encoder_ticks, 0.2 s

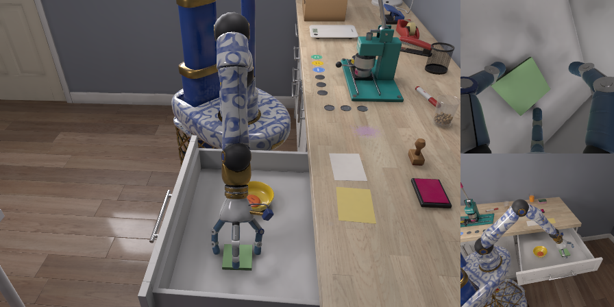R joints 42 41 3 103 -23 6 82, 515 -389 32, 38 -34 -86, -24 -93 26, 106, tips 0 -61 146, 53 30 147, -53 31 146. Torso joints 456. Camera 1035 -788 837, -64 48 -59, 62 78 -4
2531,2515,2081,3215,1788,2117,2983,106,0,-61,146,53,30,147,-53,31,146,456

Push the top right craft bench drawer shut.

2551,2497,2104,3216,1789,2135,2971,86,0,-49,146,44,25,147,-43,25,146,456
